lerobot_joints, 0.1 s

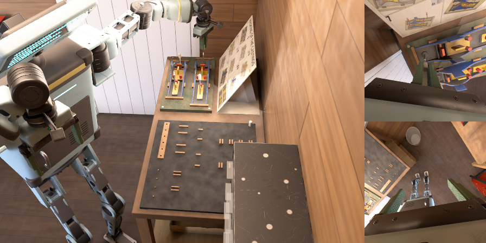R joints 138 33 -84 89 -58 114 -115, 396 -170 491, 0 0 -100, 0 -100 0, 110. L joints 98 107 -100 49 -79 80 -57, 81 853 126, 1 0 -100, 3 -100 0, 11. Torso joints 500. Base. Camera 984 -403 1124, -46 54 -70, 79 61 -5
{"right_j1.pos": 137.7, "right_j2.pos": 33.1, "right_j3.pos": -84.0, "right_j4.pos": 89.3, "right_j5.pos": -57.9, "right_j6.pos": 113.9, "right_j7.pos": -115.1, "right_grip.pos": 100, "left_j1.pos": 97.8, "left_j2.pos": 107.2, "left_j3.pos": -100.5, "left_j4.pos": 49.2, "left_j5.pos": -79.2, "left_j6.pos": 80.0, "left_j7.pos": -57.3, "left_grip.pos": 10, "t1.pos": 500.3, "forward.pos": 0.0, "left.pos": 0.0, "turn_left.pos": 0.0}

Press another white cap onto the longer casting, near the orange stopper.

{"right_j1.pos": 137.7, "right_j2.pos": 33.1, "right_j3.pos": -84.0, "right_j4.pos": 89.3, "right_j5.pos": -57.8, "right_j6.pos": 114.0, "right_j7.pos": -115.1, "right_grip.pos": 100, "left_j1.pos": 98.4, "left_j2.pos": 106.5, "left_j3.pos": -104.0, "left_j4.pos": 48.1, "left_j5.pos": -77.3, "left_j6.pos": 77.7, "left_j7.pos": -58.1, "left_grip.pos": 0, "t1.pos": 500.3, "forward.pos": -0.1, "left.pos": -0.3, "turn_left.pos": 0.0}
